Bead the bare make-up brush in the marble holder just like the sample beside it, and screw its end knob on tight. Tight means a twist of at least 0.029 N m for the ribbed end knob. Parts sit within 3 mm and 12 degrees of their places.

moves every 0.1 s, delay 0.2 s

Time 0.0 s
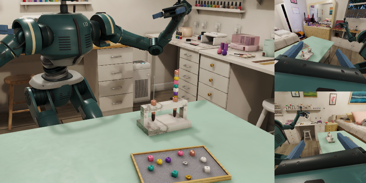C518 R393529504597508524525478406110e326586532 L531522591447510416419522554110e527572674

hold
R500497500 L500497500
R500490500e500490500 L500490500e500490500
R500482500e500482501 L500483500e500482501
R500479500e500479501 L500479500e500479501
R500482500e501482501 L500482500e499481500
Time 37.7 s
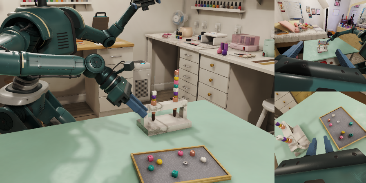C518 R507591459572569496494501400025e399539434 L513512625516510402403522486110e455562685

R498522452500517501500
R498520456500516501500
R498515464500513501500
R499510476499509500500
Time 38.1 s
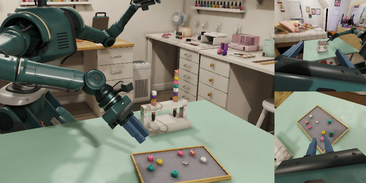C518 R506601437567571478468501405025e399540434 L513512625516510402403522486110e455562685

R499506488499505500500
R499502495
hold
hold
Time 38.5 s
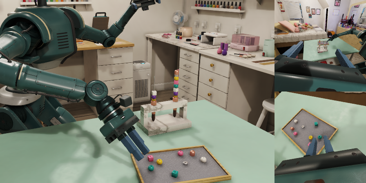C518 R506606426562572468455500411025e401542434 L513512625516510402403522486110e455562685

hold
R505504500
R510509499
R514514498e515506501
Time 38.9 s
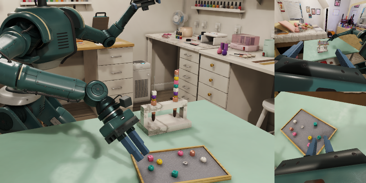C518 R506606425562572468455500411025e401542434 L513512625516510402403522486110e455562685

R513515497e515507502
R510512498
R504512499
R502505499
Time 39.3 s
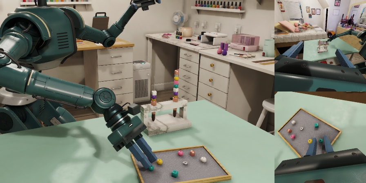C518 R511612424562572468455500411025e407545434 L513512625516510402403522486110e455562685

hold
R500500500
hold
R500500500500500500488
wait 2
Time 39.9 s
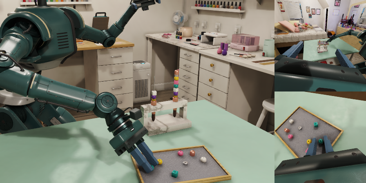C518 R512614424562572468455500411025e408547435 L513512625516510402403522486110e455562685

hold
R500499500
R500494500500500500496
R500486501
R500475507500497500500
